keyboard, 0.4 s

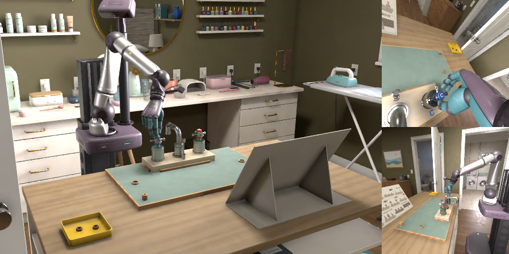R -138 507 1635, 5 100 2, -31 4 -95, 28, tips 15 25 124, 24 68 125, 7 69 125, -10 40 66, -22 39 60. Base. Camera 674, 0 28 96, 100 -1 0

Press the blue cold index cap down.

> r2 w1 j1 x14 thumb 0 6 0 index 0 -6 0 middle 0 -5 0
